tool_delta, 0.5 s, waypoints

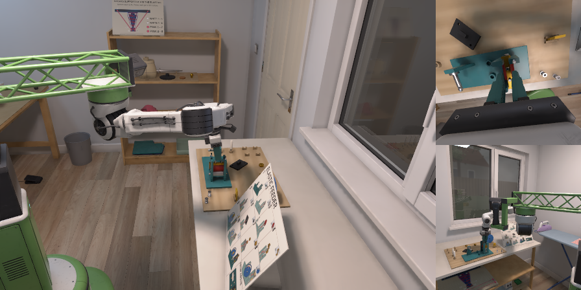R 23 712 1221, 17 98 3, 13 0 -99, 19. Base. Camera 1659, 2 47 88, 100 -3 0

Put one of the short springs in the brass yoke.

R467575488502511491509 B500500500
